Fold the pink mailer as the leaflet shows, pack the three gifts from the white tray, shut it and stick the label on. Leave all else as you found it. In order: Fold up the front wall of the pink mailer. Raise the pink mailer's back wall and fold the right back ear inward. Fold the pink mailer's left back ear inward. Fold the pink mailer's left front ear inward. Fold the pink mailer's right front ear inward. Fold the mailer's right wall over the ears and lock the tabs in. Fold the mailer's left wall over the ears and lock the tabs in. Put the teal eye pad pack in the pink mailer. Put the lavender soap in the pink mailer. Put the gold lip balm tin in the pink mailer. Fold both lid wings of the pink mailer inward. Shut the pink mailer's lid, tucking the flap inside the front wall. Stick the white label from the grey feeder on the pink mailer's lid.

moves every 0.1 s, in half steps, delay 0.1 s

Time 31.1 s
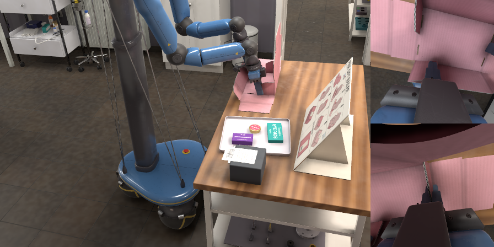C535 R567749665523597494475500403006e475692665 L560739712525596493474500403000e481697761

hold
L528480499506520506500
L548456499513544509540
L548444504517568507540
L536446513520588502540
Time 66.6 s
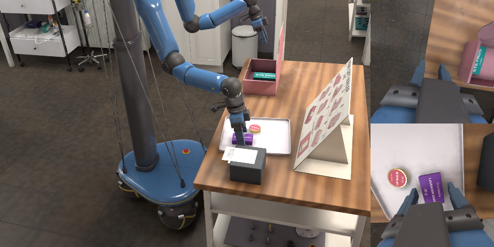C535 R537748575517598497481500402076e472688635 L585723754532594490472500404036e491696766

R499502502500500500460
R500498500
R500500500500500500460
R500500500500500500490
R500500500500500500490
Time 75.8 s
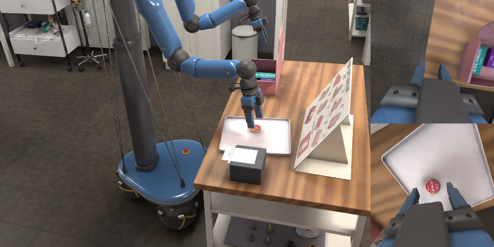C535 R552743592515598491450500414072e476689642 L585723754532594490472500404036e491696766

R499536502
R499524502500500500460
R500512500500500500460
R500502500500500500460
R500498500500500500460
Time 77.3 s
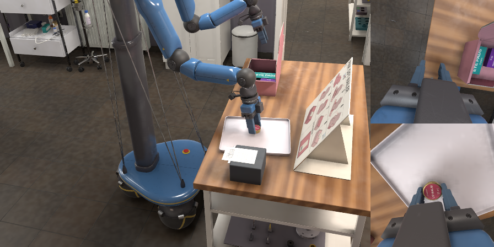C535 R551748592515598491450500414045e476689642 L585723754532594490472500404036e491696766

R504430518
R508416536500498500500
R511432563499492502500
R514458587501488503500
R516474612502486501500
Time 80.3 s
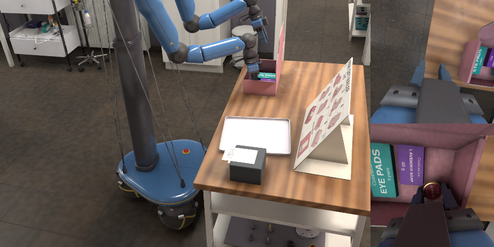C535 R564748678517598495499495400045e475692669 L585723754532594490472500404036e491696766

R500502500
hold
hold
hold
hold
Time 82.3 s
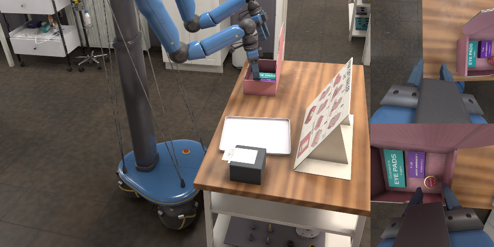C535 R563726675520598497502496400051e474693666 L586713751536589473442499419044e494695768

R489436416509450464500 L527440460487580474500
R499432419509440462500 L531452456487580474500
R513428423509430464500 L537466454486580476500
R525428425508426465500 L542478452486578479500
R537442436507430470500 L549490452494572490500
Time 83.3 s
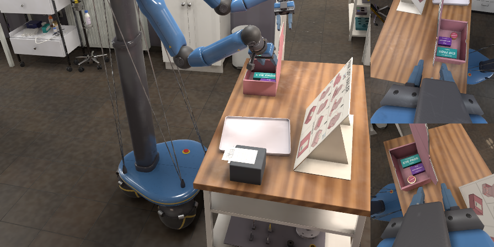C535 R575699643538575554589486456044e486685643 L604698729491576435404512527044e532675768

R513496505 L498500504
hold
hold
hold
hold
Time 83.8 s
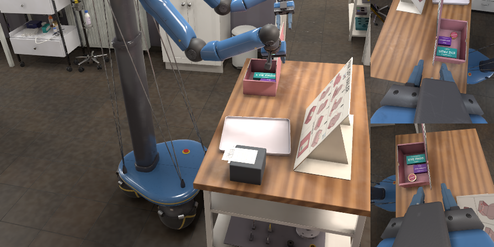C535 R580698644526576559596488474044e495678640 L604698729492576435404512526044e532675768

hold
R502500501
hold
hold
hold
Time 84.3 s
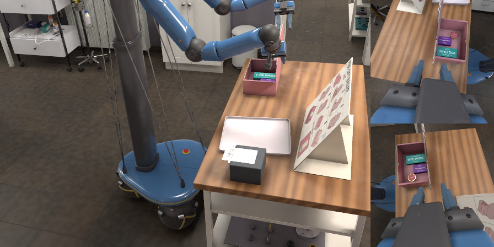C535 R581698644526576559596488473044e496678640 L604698729492576435404512526044e532675768

R503520515505500516486 L494520481506502515486
R508540532508500527500 L492540464508502527500
R510544533506500519500 L492542464505500521500
R508536527501500507463 L495534472
R503518515 L494518485500500500462
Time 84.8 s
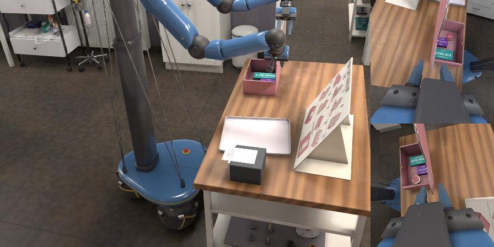C535 R582705649516576563596501473030e499675641 L603705723481576438404498527038e535672764

R497502505 L495502497501500498500
hold
hold
hold
R500500500500504500500 L498500499500496500500
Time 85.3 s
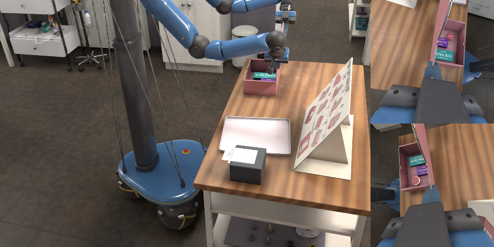C535 R582707651516577562596502473002e499676642 L602707722481577439404498527002e534673763

R491500504499528497500 L488500500499472497500
R478498511497554496500 L476500503499446497500
R470498518499572497500 L466500500499428497500
R470500522500586500500 L463500496500414500500
R476500528500594500500 L464500487500408500500
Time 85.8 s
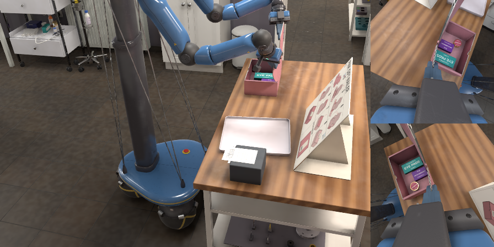C535 R578707653543577548575500434002e479690652 L597707722512577437402500482002e511689764

R483500532500596500500 L468502483500404500500
R488502534501592498500 L474502477498406499500
R491502534500590496500 L475504475496410498500
R489506533500580488500 L474508477493422492500
R485510528498566478500 L473512483489436483500
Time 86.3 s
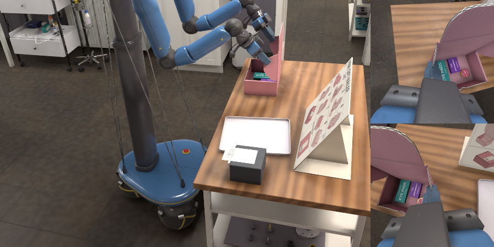C535 R574708662566575495493499400002e460696665 L589707717559575470454501411002e485697762

R474520522497540464500 L466522495484460466500
R465528515490516451500 L460530506484482455500
R460532510487504449500 L462534511486494451500
R465532506488502455500 L467534514488498455500
R475530504489500462500 L474532511489500462500
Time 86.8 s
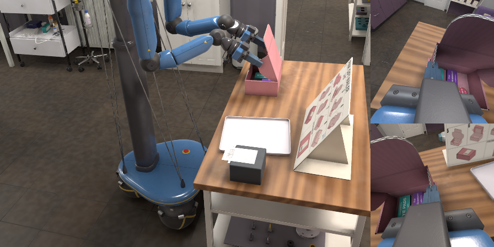C535 R566714667586542472468502405002e437698662 L579714716589542480478498402002e461697775

R485528503491500470500 L485530507490500472500
R490524501495502477500 L491526504492500477500
R490520501495502479500 L489522503494500481500
R492512502498500487500 L490514501495500488500
hold
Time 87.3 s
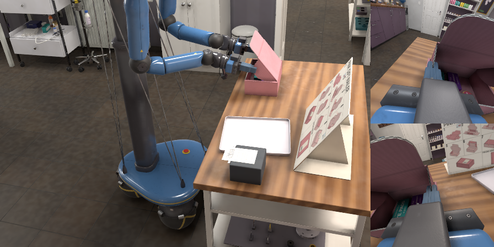C535 R562720668594516470469504405002e432697659 L575720717596516477477497403002e457696779

R498500499500500500500 L497502501500500500500
hold
hold
R500500500500500500516
hold
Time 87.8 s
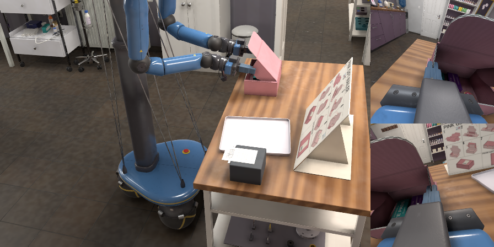C535 R561720668594516470470503405002e432697659 L575720718596515477477497403002e457696779

hold
hold
R497498501
R466492511
R429486521499500502534
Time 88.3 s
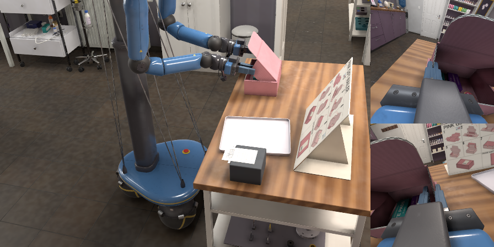C535 R560720669594515470469503405018e432697659 L575720718596515477477497403002e456696779

R410474515489494517500
R404462500476488535500
R429454496469484540500
R468450501467480539500
R493448505465478538500
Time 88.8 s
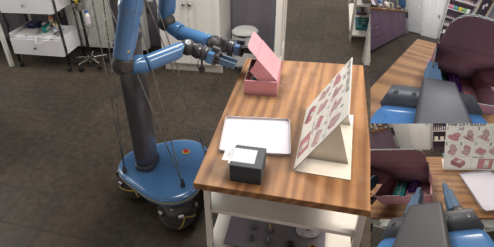C535 R538709671590536476484476404052e415692649 L575720718596515477477497403002e457696779

R502444513463476539500
R507436520459474541500
R513432526455470544500
R532432538453460545500
R554436552453452545500
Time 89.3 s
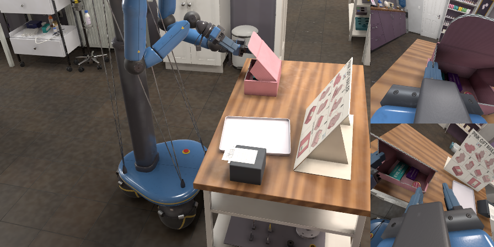C535 R542692677576562480527442423052e435697660 L575720718596515477477497403002e456696779

R572450560454452543500
R584468564458456539500
R584486567470462529500
R583502566479468522500
R584516564480470516500
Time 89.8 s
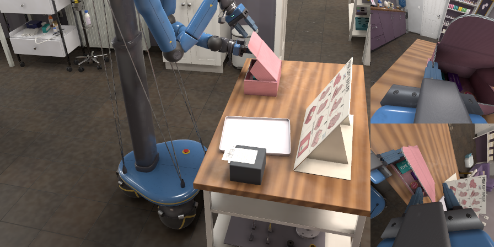C535 R561685693561577483568438462052e469693676 L575720718596515477477497403002e456696779

R569526565483474514500
R520538559492486510500
R477546547501496507500
R465554526504500509500
R474560511505500516500
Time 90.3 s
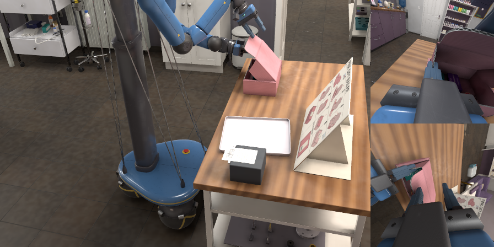C535 R568695708553583485580445478051e478689683 L575720718596515476477496403002e456696780

R489568503508500523500
R500564500508500523500
R503540499504500514500
hold
hold
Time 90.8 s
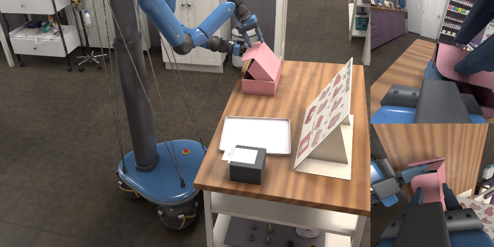C535 R568706709541590488587457477051e480688682 L575720718596515476476496403002e456696780

hold
hold
L504500497502498501516
hold
hold
L501500498
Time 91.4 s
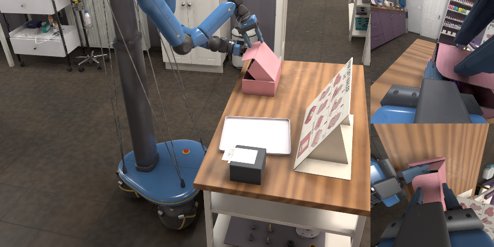C535 R568706709541591489587458477051e480688682 L575720718596515476477496403002e456696779

hold
L501498498502500501500
L479496505
L442490514
L438492521500500504482
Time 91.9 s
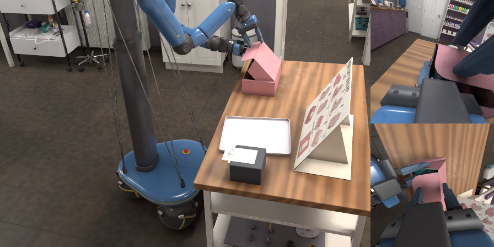C535 R567707709540591489588458476052e480688682 L571720718596516477477497403018e453695784

L473496524496502511500
L500502525495504518500
L507502524494504519500
L507502524494504519500
L507500524494504519500
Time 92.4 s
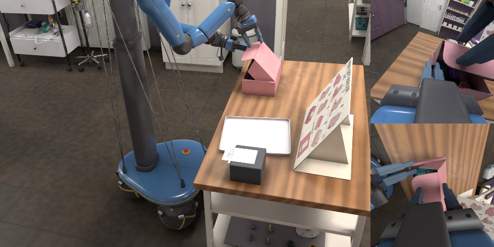C535 R567706709540591489588458476052e480688682 L566719725592528473475490404000e445692784

L507500524494504519500
L507502524495504518500
L508502523494506519500
L519506515490510526500
L533512507485514535500
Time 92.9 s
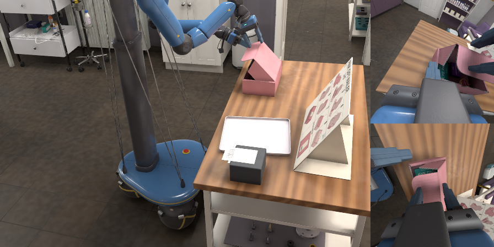C535 R567706709541591489588458476052e480688682 L568720732584543467474479406000e445693776

L538514505482514538500
L542514502481516540500
L562524495479518548500
L585532487475520555500
L590532481478522552500
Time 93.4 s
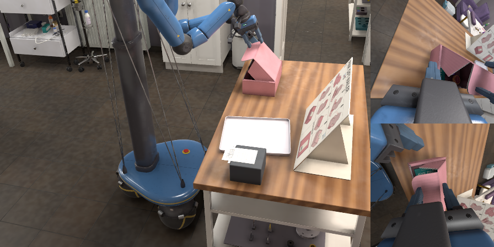C535 R567706709541591489587458476052e480688682 L582725732555563445474451417000e477698768

L581530476487522541500
L574530470490520531500
L562528466493518526500
L543524460495516522500
L527524455494516519500
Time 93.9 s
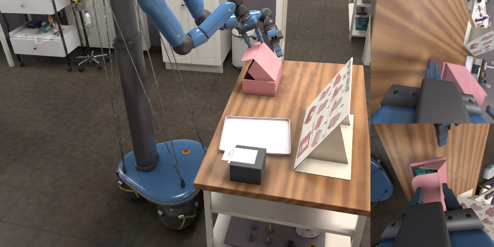C535 R568707709541591489588458476052e480688682 L602733725522568430479434428000e509690767

L522524455494514519500
L518520451495514518500
L496516436495514518500
L477514421495516518500
R499510497500502496496 L471510427495514513500
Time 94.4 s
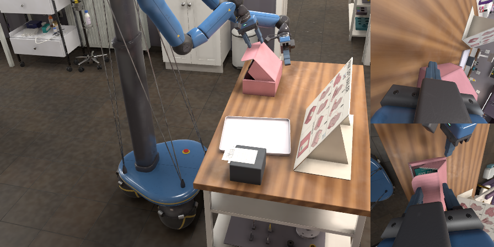C535 R567707709541591489588458476052e480688682 L606739708496565424482425436000e535672760

R496526498498500487500 L476504457
R496542500493500476491 L483502486
R496548503489502458500 L488502498502500501500
R499546502486500447500
R501542498486500447500
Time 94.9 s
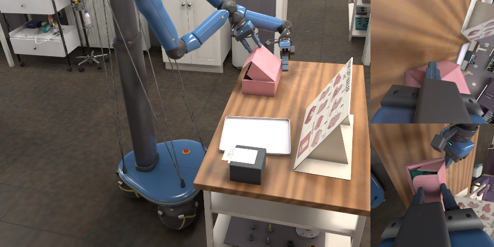C535 R567715709560578482575437479043e465694677 L602740700490564424482424438000e535671757

R503538499488498455500
R500540500494498474500 L497504501
R496538500501500503517
R485528503511500542500
R477518505518500567521
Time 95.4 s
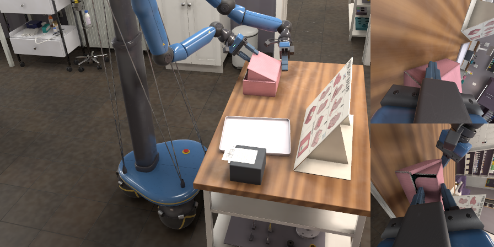C535 R566724709576561478559421483043e457696674 L601739700489564424482424438000e535671757

R478512506519498565500
R481514506516498554500
R485522503512500541500
R487528502507500529500
R493528501504500518500
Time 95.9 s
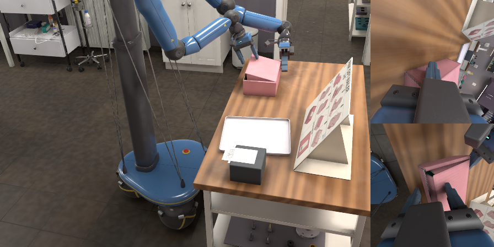C535 R560730711533594491591466475064e473692679 L601740700490564424483424438000e534672757

R496524500503500511500
R497520501
R500514500
R500506500
hold
